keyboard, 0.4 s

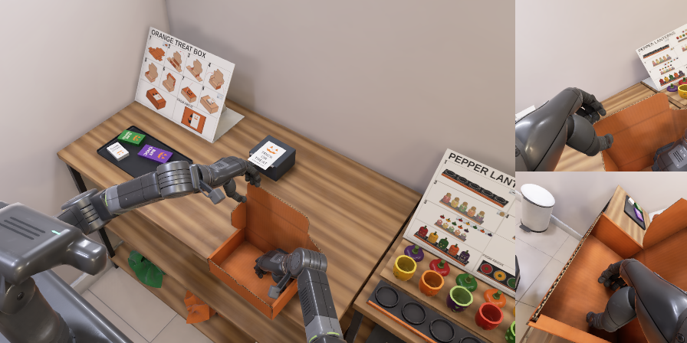R 30 1141 632, 1 100 1, -72 0 69, 56, tips 15 11 124, 21 82 126, 4 83 125, -13 82 122, -27 85 109. L -28 853 723, 41 91 10, -59 35 -73, 34, tips 15 -22 124, 21 -72 126, 4 -71 126, -12 -72 122, -28 -75 110. Base. Camera 1958, 0 74 68, 100 1 0

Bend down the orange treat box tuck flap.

R> z7 index 0 -1 -1 middle 0 -1 0 L> d45 f40 w8 k6 e1 j5
